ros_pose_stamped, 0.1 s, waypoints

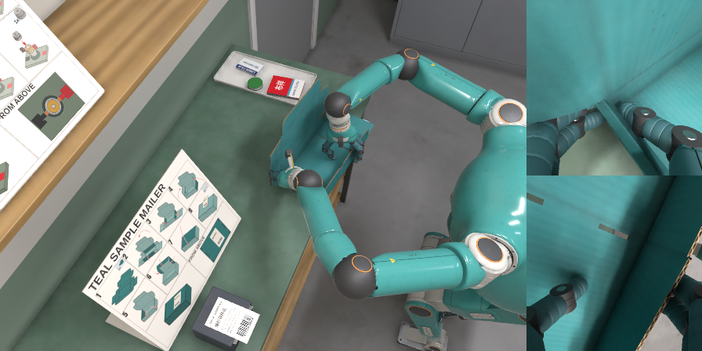R 500 -64 26, -18 -5 -98, -94 -27 19, 53, tips 0 -35 145, 12 36 147, -12 35 147. L 648 88 48, 49 -48 -73, -75 -66 -8, 12, tips 0 13 144, 12 -14 145, -12 -17 146. Base. Camera 338 827 1199, 26 -51 -82, -91 -41 -4
right_pose: {position: {x: 0.5005, y: -0.0639, z: 0.0257}, orientation: {x: 0.795, y: -0.599, z: -0.058, w: 0.077}}
right_gripper: {position: 0.0531}
right_thumb: {thumb_x: 0.0000, thumb_y: -0.0349, thumb_z: 0.1450}
right_index: {index_x: 0.0115, index_y: 0.0358, index_z: 0.1466}
right_middle: {middle_x: -0.0115, middle_y: 0.0346, middle_z: 0.1469}
left_pose: {position: {x: 0.6477, y: 0.0878, z: 0.0480}, orientation: {x: 0.840, y: -0.397, z: 0.350, w: 0.119}}
left_gripper: {position: 0.0116}
left_thumb: {thumb_x: 0.0000, thumb_y: 0.0132, thumb_z: 0.1435}
left_index: {index_x: 0.0115, index_y: -0.0140, index_z: 0.1452}
left_middle: {middle_x: -0.0115, middle_y: -0.0170, middle_z: 0.1456}
base: {forward: 0.0000, left: 0.0000, turn_left: 0.000}

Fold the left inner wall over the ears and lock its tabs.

right_pose: {position: {x: 0.5014, y: -0.0645, z: 0.0117}, orientation: {x: 0.794, y: -0.598, z: -0.069, w: 0.089}}
right_gripper: {position: 0.0581}
right_thumb: {thumb_x: 0.0000, thumb_y: -0.0460, thumb_z: 0.1471}
right_index: {index_x: 0.0115, index_y: 0.0208, index_z: 0.1446}
right_middle: {middle_x: -0.0115, middle_y: 0.0350, middle_z: 0.1469}
left_pose: {position: {x: 0.6469, y: 0.0852, z: 0.0458}, orientation: {x: 0.839, y: -0.399, z: 0.348, w: 0.126}}
left_gripper: {position: 0.0156}
left_thumb: {thumb_x: 0.0000, thumb_y: 0.0176, thumb_z: 0.1443}
left_index: {index_x: 0.0115, index_y: -0.0150, index_z: 0.1452}
left_middle: {middle_x: -0.0115, middle_y: -0.0140, middle_z: 0.1446}
base: {forward: 0.0001, left: 0.0005, turn_left: 0.000}
